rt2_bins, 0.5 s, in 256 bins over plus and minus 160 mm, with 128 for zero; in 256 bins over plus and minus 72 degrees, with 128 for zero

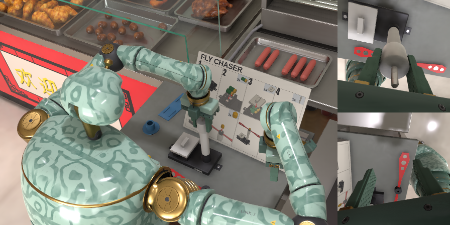R 362 -378 1030, 0 0 -100, -94 -34 0, 59. L 424 -102 1001, 0 -1 -100, 1 -100 1, 38. Base. Camera -341 -650 2062, 52 46 -72, 55 -82 -13

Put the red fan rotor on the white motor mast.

0 128 128 128 128 128 128 134 128 128 136 128 128 128 130 128 128 128
